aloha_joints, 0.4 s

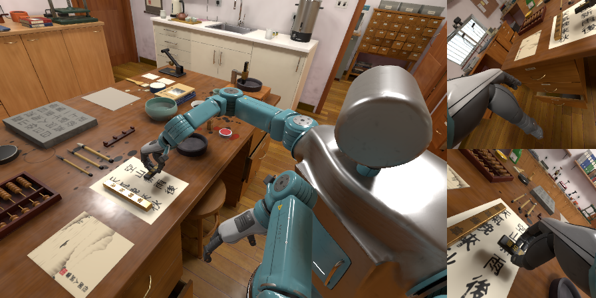R joints 99 69 -81 113 50 -89 86, 569 -394 51, 0 0 -100, 75 -66 0, 20, tips 15 29 124, 22 63 125, 4 63 125. L joints 106 4 -82 128 60 -116 114, 403 -27 92, 0 0 -100, -100 0 0, 96, tips 15 12 123, 21 -106 124, 4 -106 125. Torso joints 139. Camera 544 214 607, -28 -74 -61, -95 29 9
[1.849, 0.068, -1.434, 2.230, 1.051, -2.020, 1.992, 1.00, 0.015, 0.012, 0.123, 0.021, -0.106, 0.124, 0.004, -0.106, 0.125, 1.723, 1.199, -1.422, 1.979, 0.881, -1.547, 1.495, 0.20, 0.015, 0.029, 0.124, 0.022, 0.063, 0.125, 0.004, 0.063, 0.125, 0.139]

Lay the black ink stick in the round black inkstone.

[1.849, 0.068, -1.434, 2.230, 1.050, -2.020, 1.992, 1.00, 0.015, 0.012, 0.123, 0.021, -0.106, 0.124, 0.004, -0.106, 0.125, 1.737, 1.497, -1.363, 2.092, 1.029, -1.320, 1.106, 0.05, 0.016, 0.039, 0.121, 0.021, 0.056, 0.123, 0.004, 0.060, 0.124, 0.139]
